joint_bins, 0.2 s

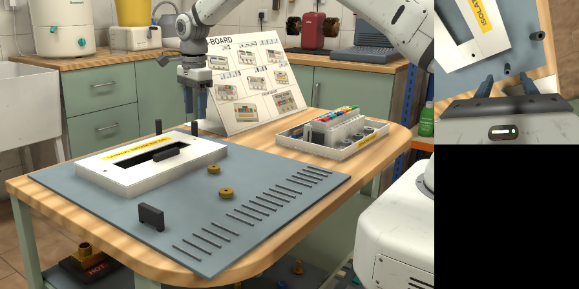R joints 8 54 65 0 61 -81, 739 -100 85, -1 0 -100, 96 -29 -1, 60. Torso joints 506. Base. Camera -10 674 373, 62 -71 -34, -76 -65 -1

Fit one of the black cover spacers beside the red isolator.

127 132 127 128 125 129 79 128 128 128 128
